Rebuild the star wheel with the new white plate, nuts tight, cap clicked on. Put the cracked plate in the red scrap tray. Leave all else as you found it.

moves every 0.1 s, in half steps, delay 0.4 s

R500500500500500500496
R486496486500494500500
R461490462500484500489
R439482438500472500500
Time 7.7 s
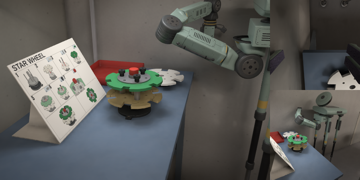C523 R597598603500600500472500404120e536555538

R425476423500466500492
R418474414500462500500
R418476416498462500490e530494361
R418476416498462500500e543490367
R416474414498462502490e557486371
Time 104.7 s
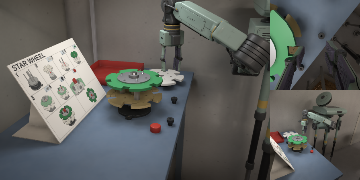C523 R531584513500600500598500522046e586553451

R419530471498534502500
R452546482498524502500
R479544491
R494536497500504502482
R500520500
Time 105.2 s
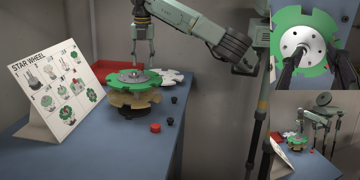C523 R502580504501600500598499479051e571555458

R500508500
hold
hold
hold
hold
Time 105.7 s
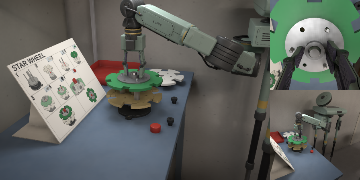C523 R498589502500600500596500471044e570559457

hold
hold
hold
R500472500
R500444498
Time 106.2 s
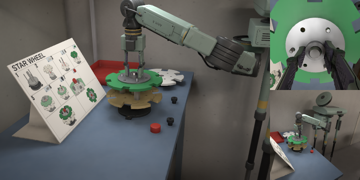C523 R498589502500600500596500471040e570559457

R499434496500498500500
R490444486500494500500
R470462461500492500500
R449480435498492500500
R438496419498490502500
R433506411500490502500
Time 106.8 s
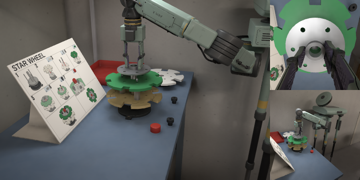C523 R497577501500600500596500473040e569553460

R430518406500490502500
R430528406498488502500
R436544415498488502500
R443560424498490502500
R460582447498490502500
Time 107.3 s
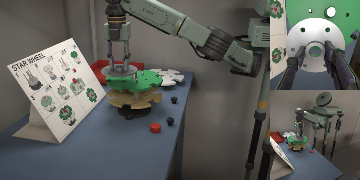C523 R481577479501600501598499482040e561554467

R476600470495490503500
R490612486498488502500
R497614495500488502500
R500612500500490500500
R502600502500492500500
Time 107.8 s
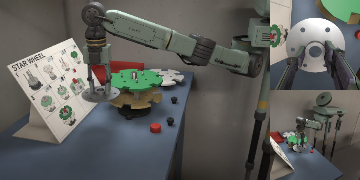C523 R468595462500600500600500492040e553562470

R500568502
R500536500502498500500
R500514500
R500508500500500500512
hold
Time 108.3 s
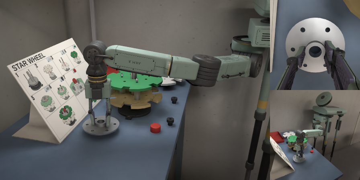C523 R468621462500600499600500501040e557574462

hold
hold
hold
hold
R504478501508506503500
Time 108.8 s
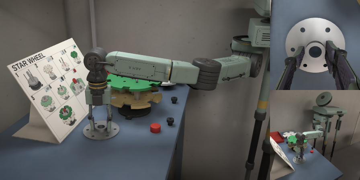C523 R468625462500600500600500501053e557577461

R508458501517516505495
R518454501531528511500
R528462500540536516494
R536468500544538519500
R542470503543538523496
R544474503542538527500
